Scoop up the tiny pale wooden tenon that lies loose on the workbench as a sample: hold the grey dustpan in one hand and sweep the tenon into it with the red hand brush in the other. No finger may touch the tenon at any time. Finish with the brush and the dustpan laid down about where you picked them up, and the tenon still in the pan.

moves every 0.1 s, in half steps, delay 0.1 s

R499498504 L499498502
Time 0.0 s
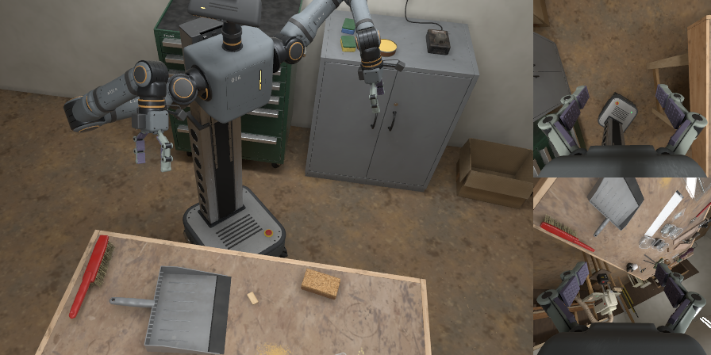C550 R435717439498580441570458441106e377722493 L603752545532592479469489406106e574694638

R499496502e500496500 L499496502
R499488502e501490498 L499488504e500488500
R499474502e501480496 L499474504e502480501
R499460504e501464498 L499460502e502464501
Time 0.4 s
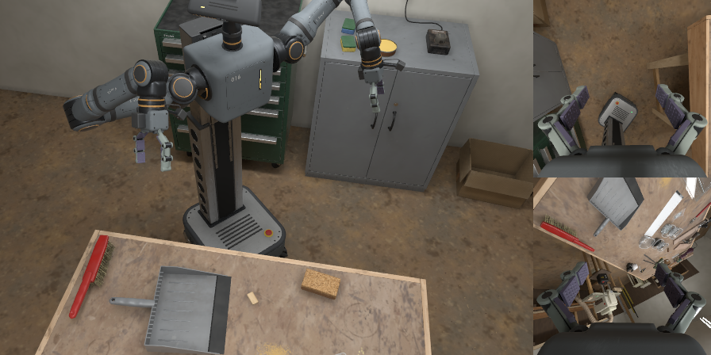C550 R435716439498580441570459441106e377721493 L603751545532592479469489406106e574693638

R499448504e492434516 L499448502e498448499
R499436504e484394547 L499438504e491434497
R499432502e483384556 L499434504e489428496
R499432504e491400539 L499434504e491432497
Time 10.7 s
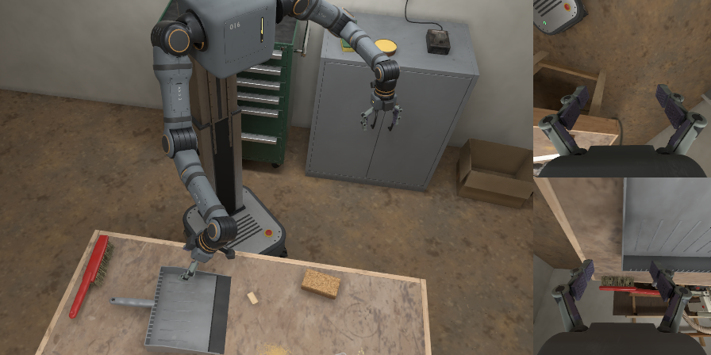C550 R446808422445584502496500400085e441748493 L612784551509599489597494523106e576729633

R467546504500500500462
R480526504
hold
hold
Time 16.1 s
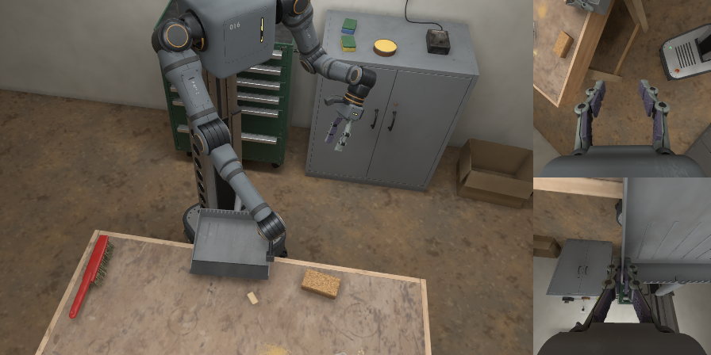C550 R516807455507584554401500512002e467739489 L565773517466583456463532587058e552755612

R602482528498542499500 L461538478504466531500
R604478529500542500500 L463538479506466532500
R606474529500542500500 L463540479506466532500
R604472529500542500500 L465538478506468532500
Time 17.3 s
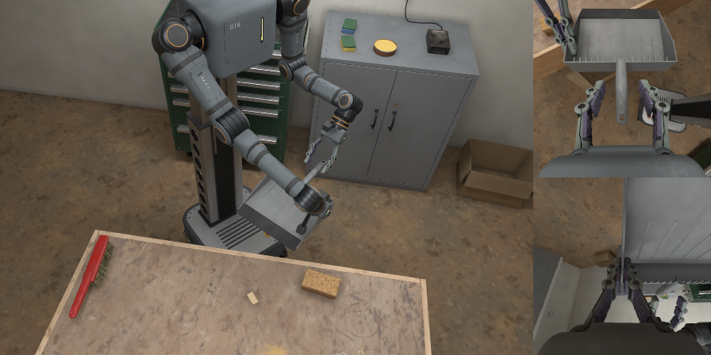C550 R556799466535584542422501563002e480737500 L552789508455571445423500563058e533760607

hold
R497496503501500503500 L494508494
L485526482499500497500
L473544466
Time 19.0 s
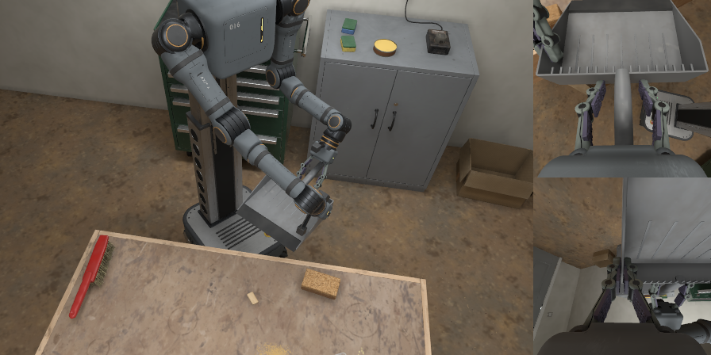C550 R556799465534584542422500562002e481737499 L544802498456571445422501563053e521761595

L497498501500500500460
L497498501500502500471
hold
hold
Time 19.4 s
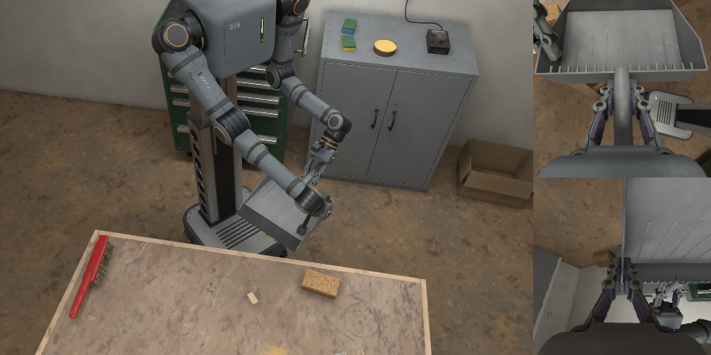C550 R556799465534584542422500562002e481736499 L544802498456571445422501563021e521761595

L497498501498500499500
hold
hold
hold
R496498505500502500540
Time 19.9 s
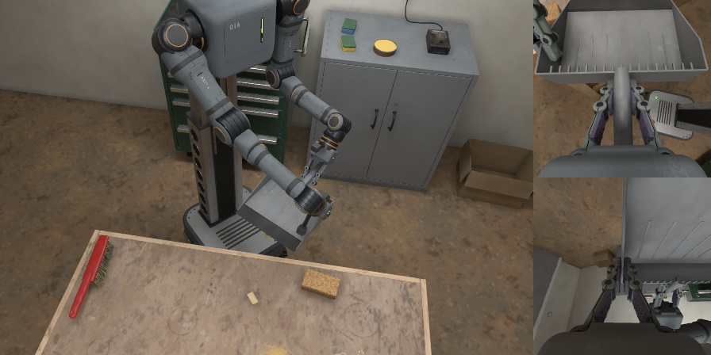C550 R556799465534584542422500562002e481737499 L544802498456571445422501563020e520761595

R496498505500502500540
R498498506502502501540
R499498504502500501540
R497498501500500500540
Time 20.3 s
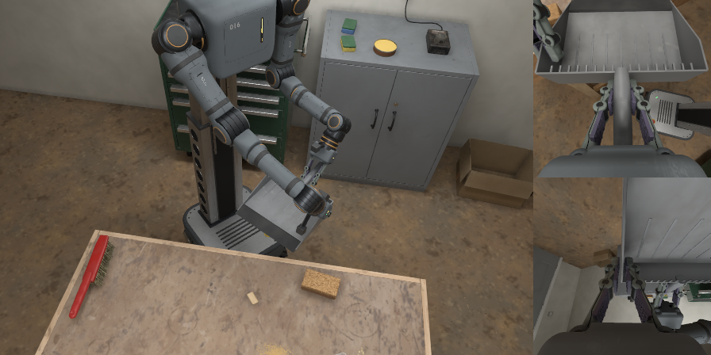C550 R556799466534584542422500563014e480737500 L544803498456571445423502563020e520761595

R496498501500500500531
hold
hold
R493484496
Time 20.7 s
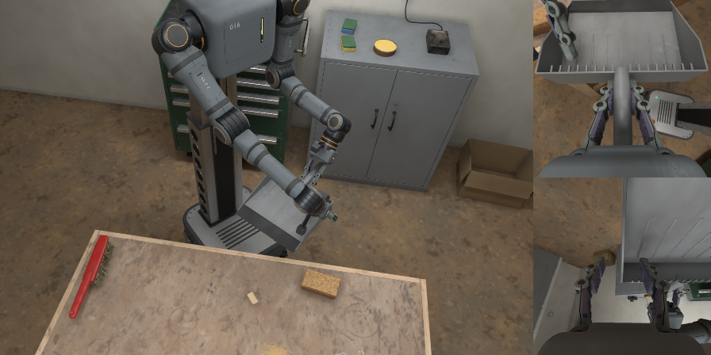C550 R556799466534584542422500563058e480737499 L544803498456571445423502563020e520761595

R484462484
R472436472
R456416460
R436422451
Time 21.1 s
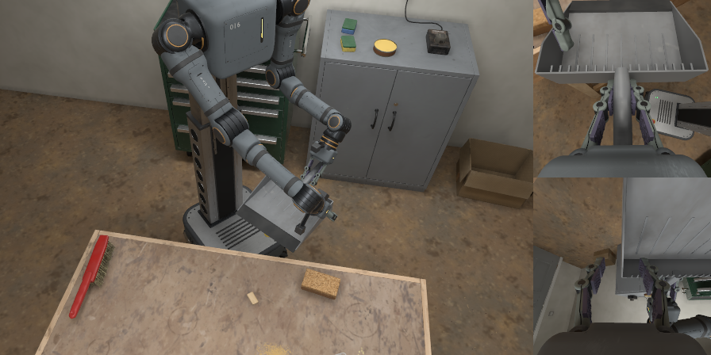C550 R554794463534584542422500563058e479737499 L544803498456571445423502563020e520761595

R413448445497498501500
R395482442497496503500
R385506440496496505500
R383518440494494506500
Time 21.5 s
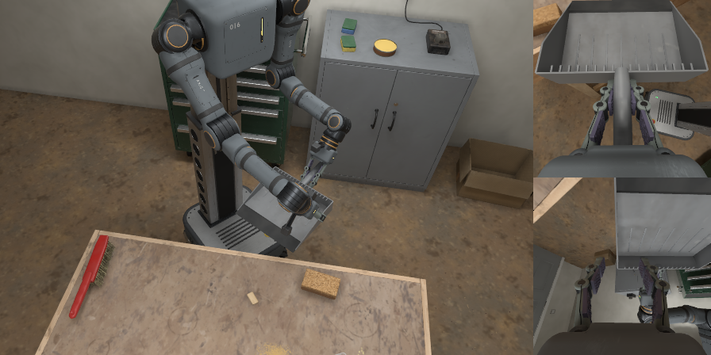C550 R542784454534585541422501563058e472740495 L544803498456571445423502563020e520761595

R382524442491494508500
R382522442491494509500
R382520444489492509500
R381518445488492511500
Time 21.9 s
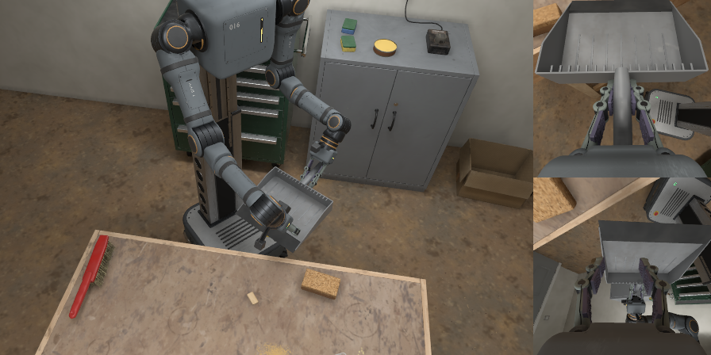C550 R521788443529588538420500560058e461742490 L544803498456571445423502563020e520761595

R381516445486490510500
R381514447484490511500
R379512447481490513500
R378510449481488513500
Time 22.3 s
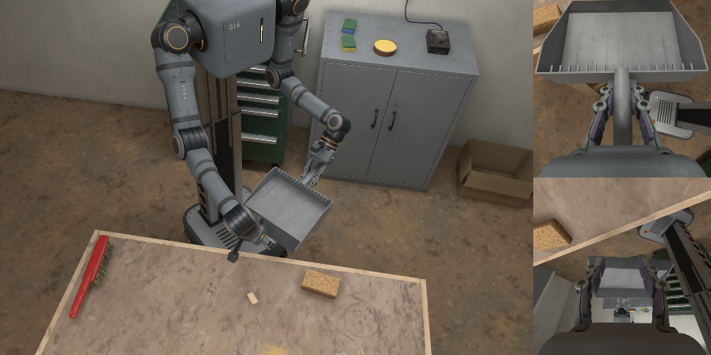C550 R501791432522592533417500556058e450742486 L544802498456571445423502563020e520761595

R378508449481488513500
R378506449479488512500
R378502449477488513500
R377500452477486513500
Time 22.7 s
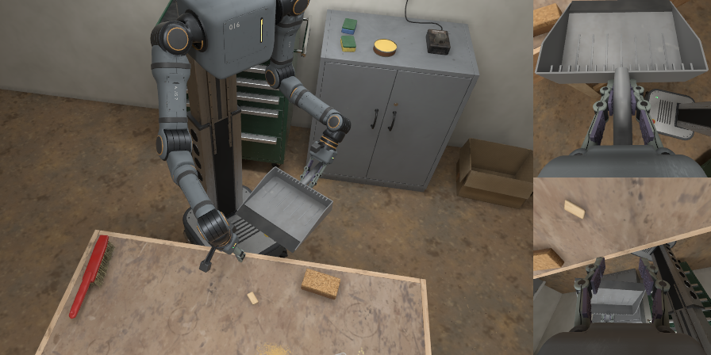C550 R480793423514596523413501550058e438742484 L544802498456571445423502563020e520761595

R377498452477486513500
R378496455475486513500
R376496454474486515500
R376494454472486514500
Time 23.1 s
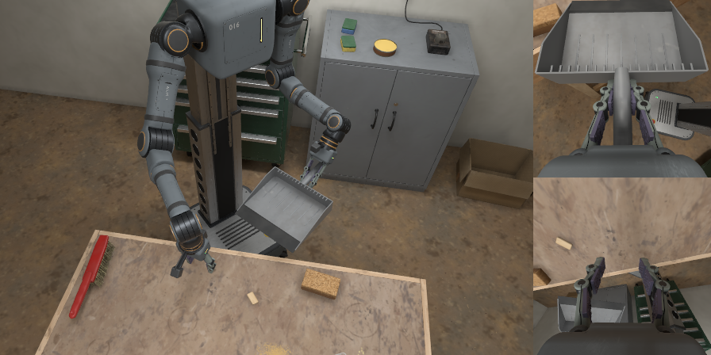C550 R458794414505599510409501542058e425740484 L544802498456571445423502563020e520761595

R375494456473486512500
R377494457472484509500
R377494459472484509500
R374496460471484511500
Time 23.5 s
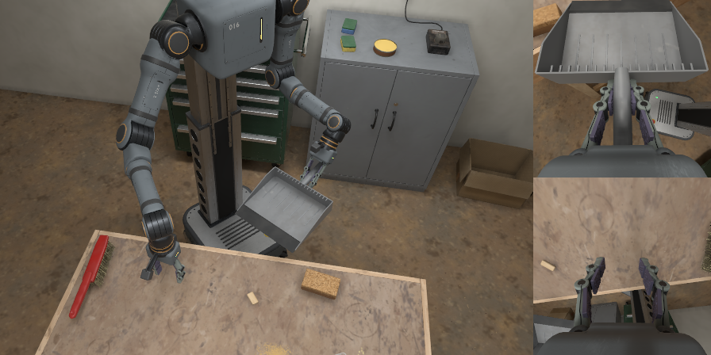C550 R437793405498600494406500534058e410735485 L544802498456571445423502563020e520761595

R374494462472486509500
R373496464470486509500
R374498466470486507500
R373500470470484507500
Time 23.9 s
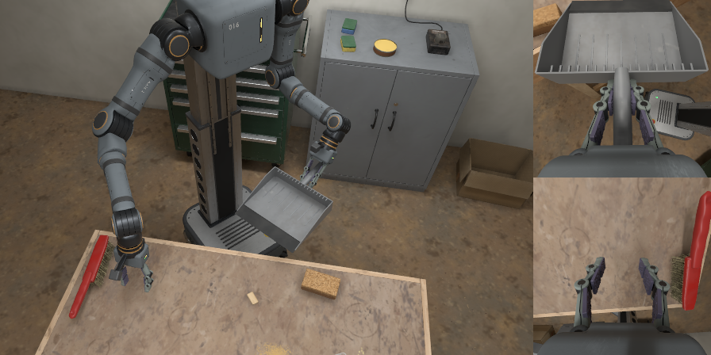C550 R415793397494597477403500525058e395727489 L544802498456571445423502563020e521761595

R372504474470484507500
R374508479471486505500
R377516488473486506500
R391520497475488504500
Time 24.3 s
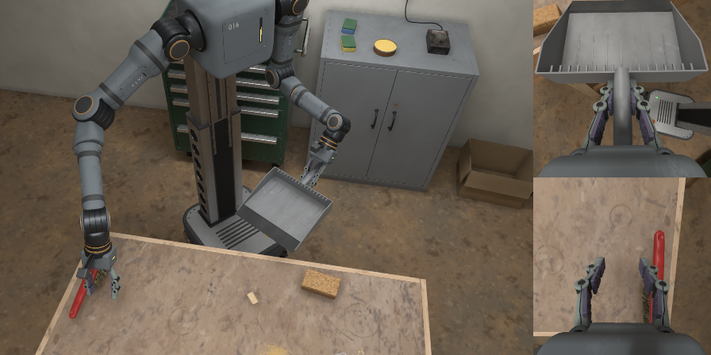C550 R393795392494591460401500516058e385717492 L544802498456571445423502563020e521761595

R411522506480490504500
R440518509485494501500
R468508508
hold
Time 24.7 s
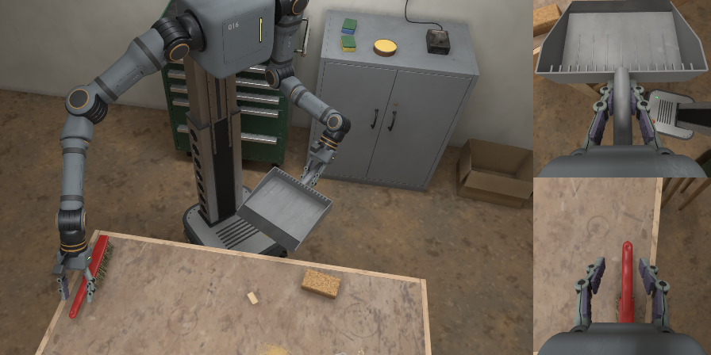C550 R376799391495586449400500509058e381714494 L544802498457571445423502563020e521761595

hold
R501498504
hold
hold
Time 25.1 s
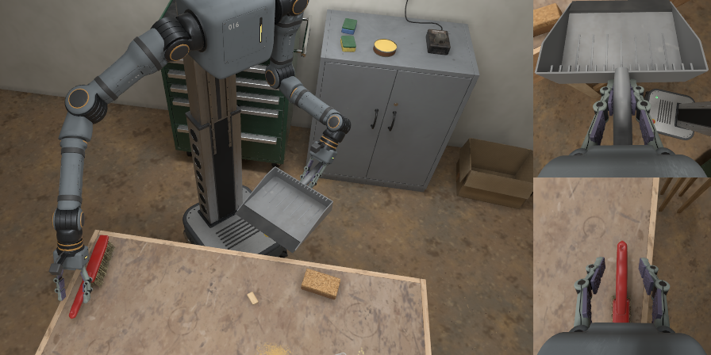C550 R375799391496585447400500509058e381714494 L544803498456571445423502563020e521761595

R501514522
R504530539
R505548554
R506554557
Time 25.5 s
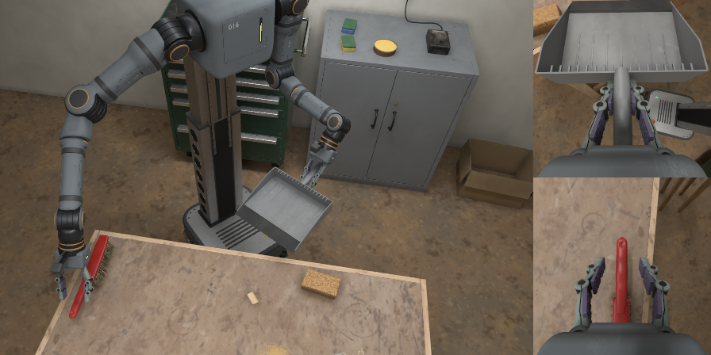C550 R375802394495585447400500509058e381714496 L544803498456571445423502563020e521761595

R504552544
R502544524
R501528509
hold
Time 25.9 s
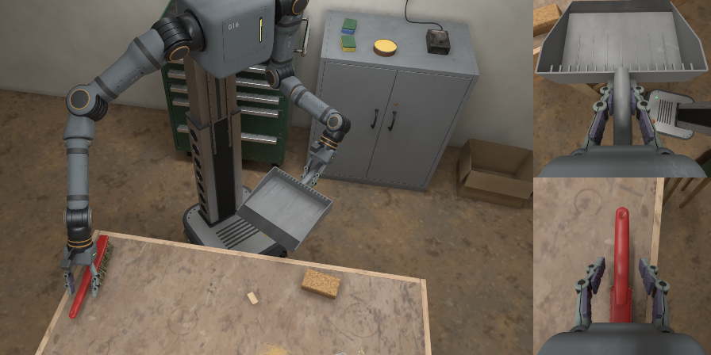C550 R375811401495585447400500509058e380718499 L544802498457571445423502563020e521761595

hold
hold
hold
hold
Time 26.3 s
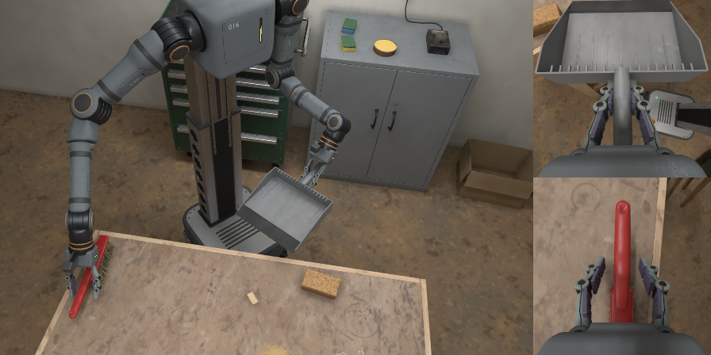C550 R376813401495585447400500509058e381721500 L544803498457571445423502563020e521761595

R501496504
R502494507
hold
hold
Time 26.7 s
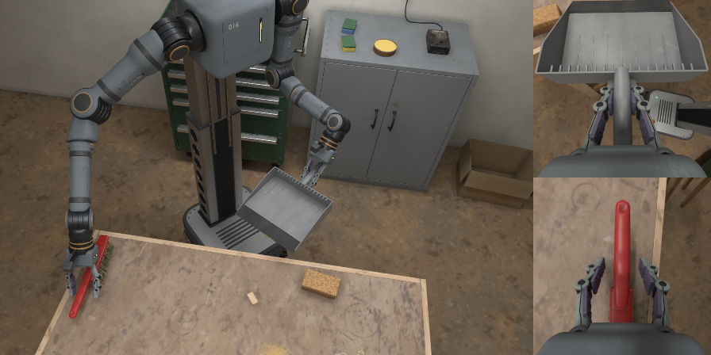C550 R376813401495585447400500509058e381720500 L544803498457571445423502563020e521761595

hold
hold
R501496503500500500460
R501496503500500500460
R501496504500500500460
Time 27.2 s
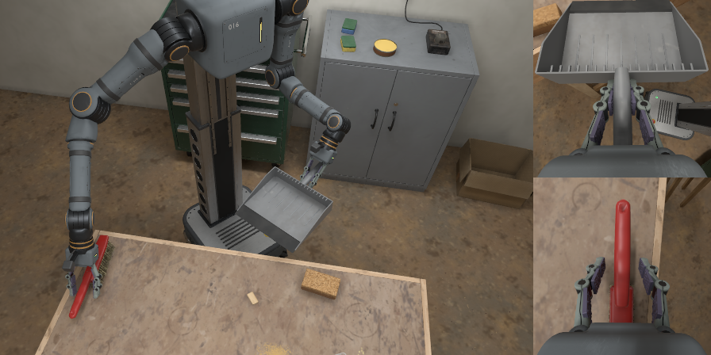C550 R376813401495585447400500509055e381720500 L544802498457571445423502563020e521761595

R501496504500500500460
R501496504500500500462
hold
hold
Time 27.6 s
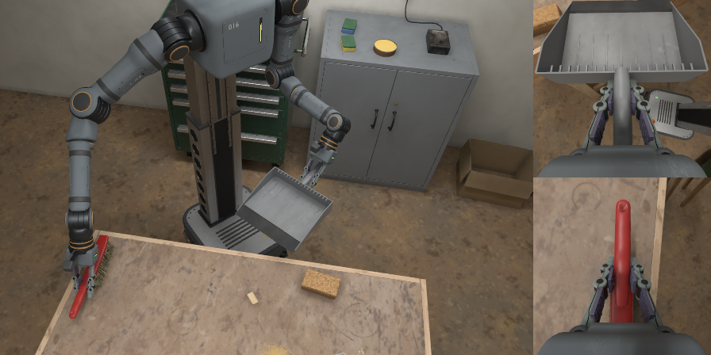C550 R376813401495585447400500509021e381720500 L544802498457571445423502563020e521761595

hold
R501490503
R501478503
R499462504
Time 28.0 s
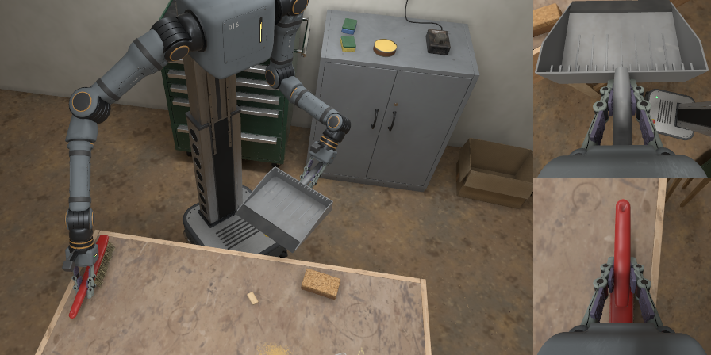C550 R376813401495585447400500509020e381720500 L544803498457571445423502563020e521761595

R498448506
R502450507
R504466506
hold
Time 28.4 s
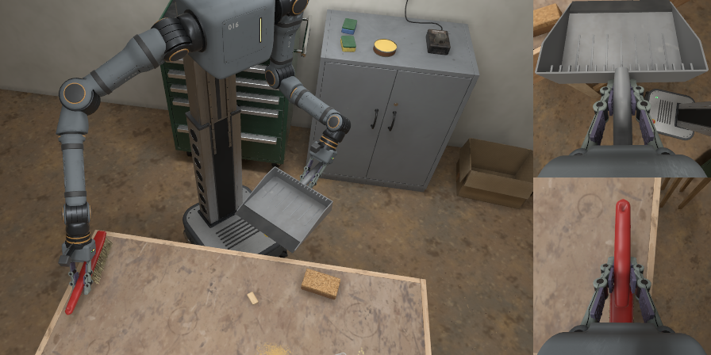C550 R375806401495585447400500509020e377709498 L544802498456571445423502563020e521761595

hold
hold
hold
R524494498 L504490489499502502500
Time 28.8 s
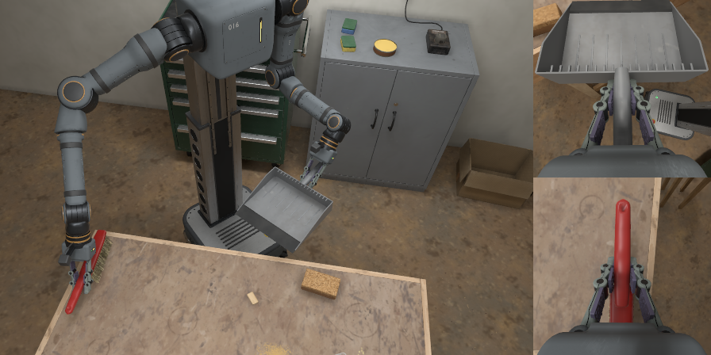C550 R376805401495585447400500509020e377707497 L544803498457571445423502563020e521761595

R552494490 L510484472502504501500
R584494482502498501500 L514476452504510501500
R603494475502496501500 L516474440506512500500
R618490474500492500500 L517470436504514501500
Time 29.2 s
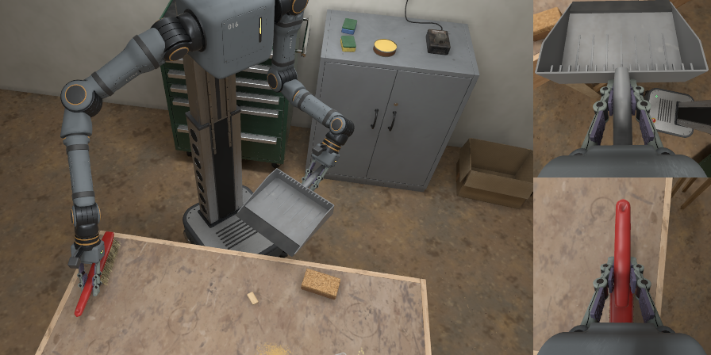C550 R385805399496585448400500509020e378711497 L545800492454573449425500566020e523761589

R623486474500488500500 L517470438500512500500
R625480479498486499500 L515472450497510501500
R624476482501482498500 L510476463497506501500
R625474485499480497500 L507484479497504501500
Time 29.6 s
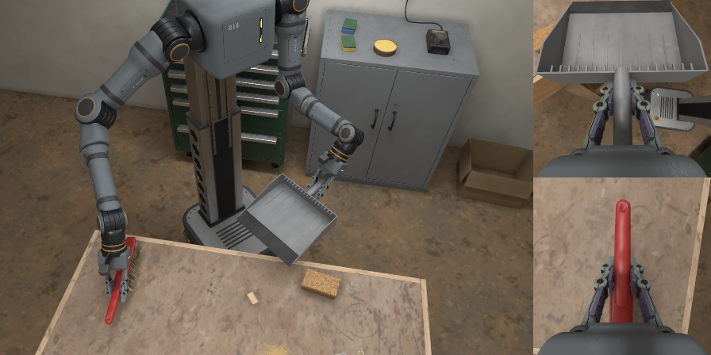C550 R406803393499585447400500502020e385723497 L548796481451574454430499572020e529758576

R625474485501478498500
R625474485500476500500
R625470485500474500500
R625470487500472500500 L501496504497500503500
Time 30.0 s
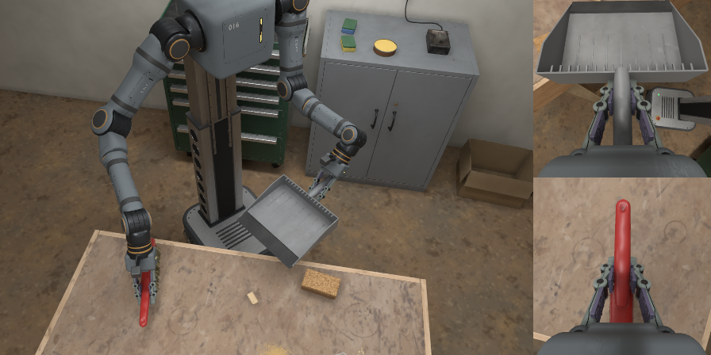C550 R427800390506585448401500488020e394732495 L549795479451574454431499573020e531757573

R624468489500470500500
R626470489500468500500
R626470489500466500500
R626470489501464498500
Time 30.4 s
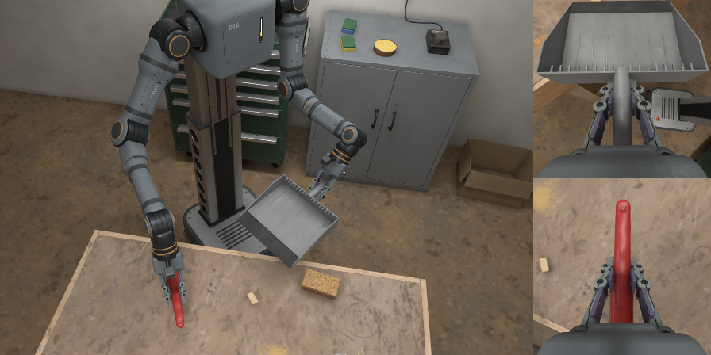C550 R449795387516585449405500470020e407739492 L549795479450573454431499573020e531757573

R624470489501462498500
R625470487500462500500
R625470487500462500500
R627470488500460500500
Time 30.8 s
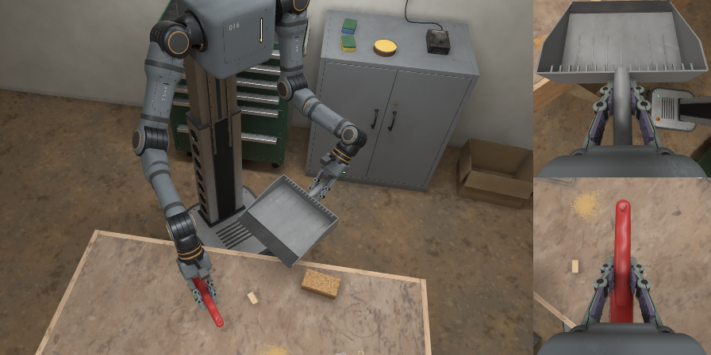C550 R471791385527585454414500449020e422742487 L549795479450573454431499573020e531757573

R624470489500460500500
R620470489500460500500
R613472491500462500500
R595474494500466500500
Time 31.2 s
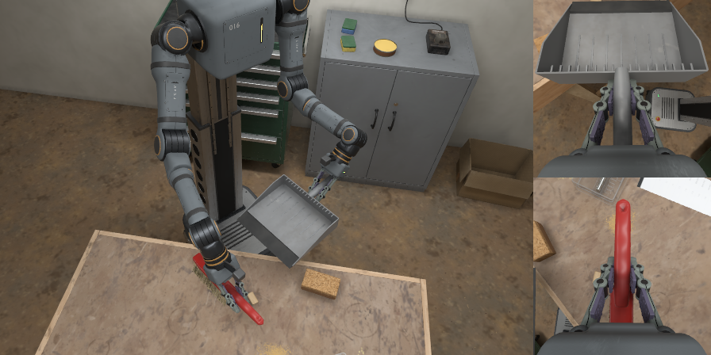C550 R493787382538585462429501430020e439738481 L549795479450573454431499572020e531757573

R575480498500474500500
R544484500499484502500
hold
R503492505
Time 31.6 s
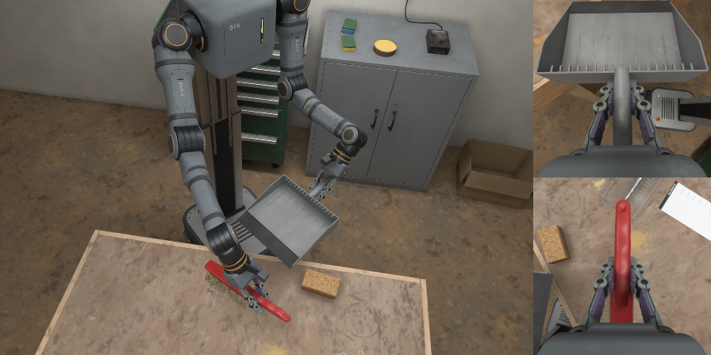C550 R505785380543585468440500420020e451730475 L549795479450573454431499573020e531757573

hold
hold
hold
hold
hold
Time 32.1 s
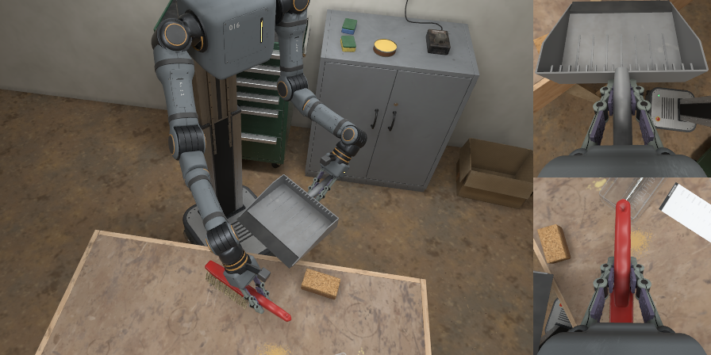C550 R505784380543585468440500420020e451730475 L549795479450573454431499573020e531757573

L503496505
R498494506501500503500
L501496504
hold
hold
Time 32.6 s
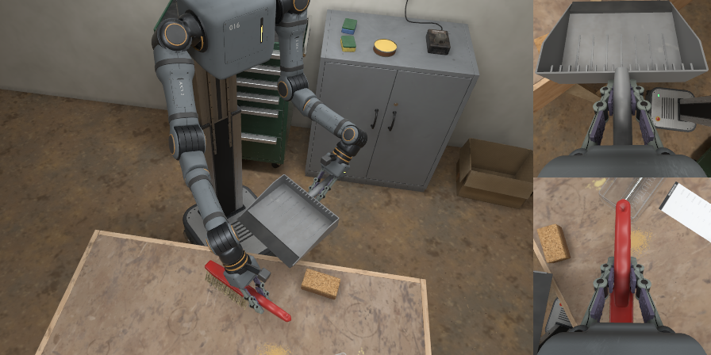C550 R505784380542585468440500420020e451730475 L549795479450573454431499573020e531757573

R500496506 L501498504
R500504506e503504497 L501506504e503508497
R500520506e503520497 L501520504e503522497
R498538506e503536497 L499540504e503540497
R499552504e506544496 L499554502e503550497
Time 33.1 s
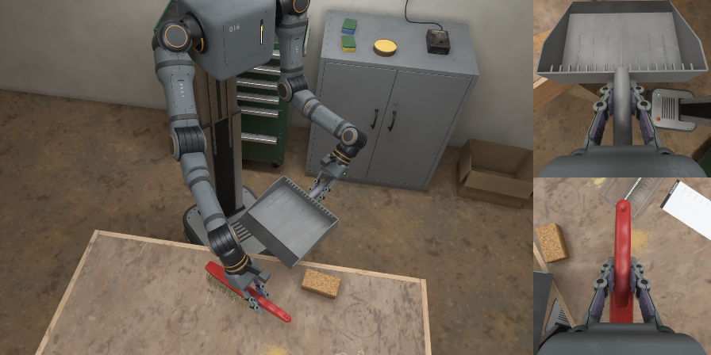C550 R505787380542585468440500420020e451731475 L549798479450573454431499573020e531758573

R499560504e506548496 L499562502e505554497
R501560504e506548496 L501560503e505554497
R500556506e505548497 L501556504e504554499
R500550506e505548497 L501552504e503552499
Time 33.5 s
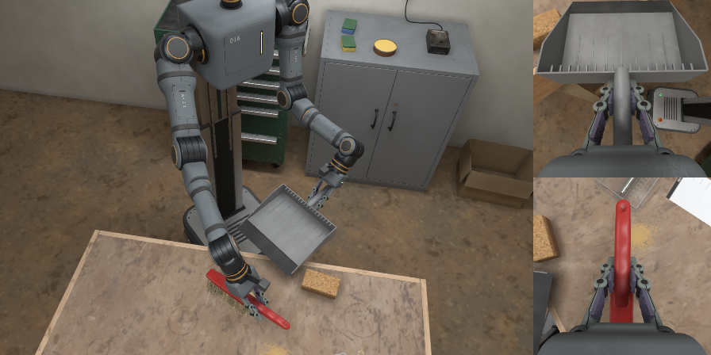C550 R505798380542585468440500420020e452740475 L549809479450573454431499573020e531767573

R498542506e503548497 L500546506e503552497
R498530506e501546496 L501534504e503550497
R499514504
hold
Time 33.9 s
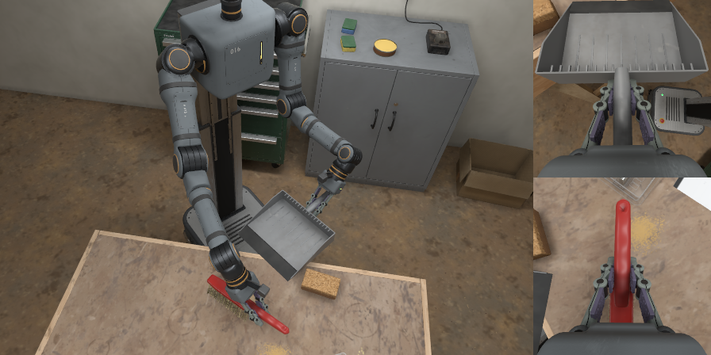C550 R505806380542585468440500420020e452750475 L549817479449572453431499573020e531777573

hold
hold
hold
R500500506
R500516506
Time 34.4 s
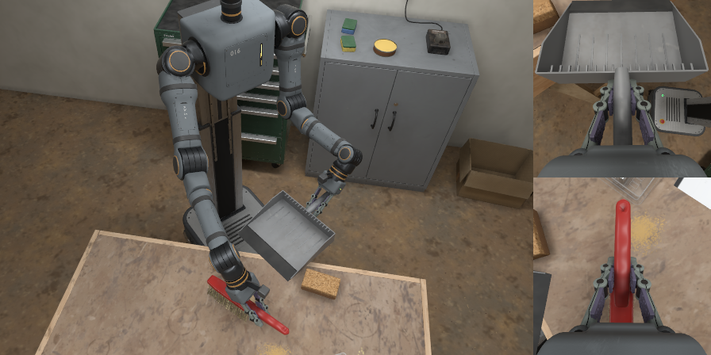C550 R505806380542585468440500420020e452751475 L549817479449572453431499573020e531779574

R503532509
R515534526
R530524548
R544510565
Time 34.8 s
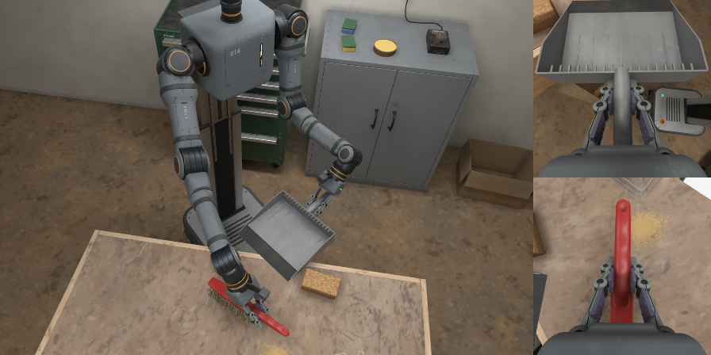C550 R506811381542585469440500420020e452752475 L549817479449572453431499573020e531779574

R549500573
R551496574
R553496575
R553498575
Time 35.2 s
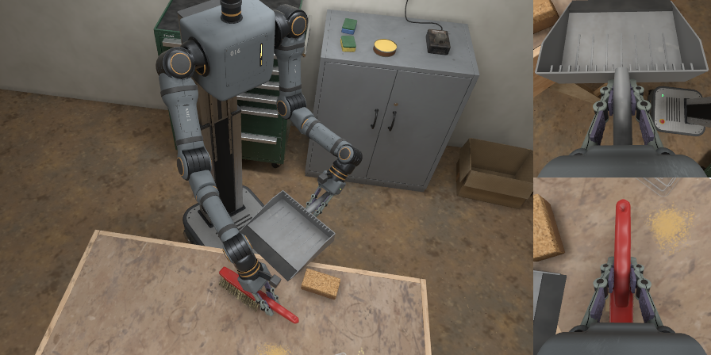C550 R514813392542585468440499420020e453761484 L549817479450572453431499572020e531779574

R552498572
R550496572
R549496569
R545496566
